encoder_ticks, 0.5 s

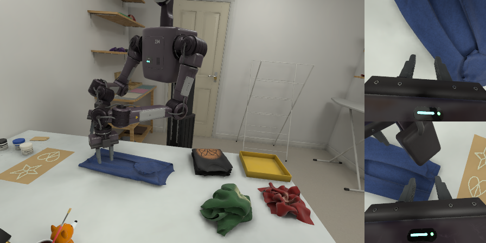R joints 18 18 -39 101 -61 -67 48, 460 -11 143, 36 20 -91, 80 -58 19, 41. L joints 9 -4 -7 85 -33 -96 -60, 482 120 87, 0 1 -100, -98 17 0, 40. Torso joints 827. Base. Camera 779 844 548, -69 -64 -34, -70 71 7
2249,2253,1607,3199,1354,1286,2594,41,2154,2003,1974,3016,1669,960,1369,40,827,0,0,2048

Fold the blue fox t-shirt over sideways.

2384,2372,1394,3171,1320,1437,2979,41,2154,2003,1974,3016,1669,960,1369,40,828,0,0,2048
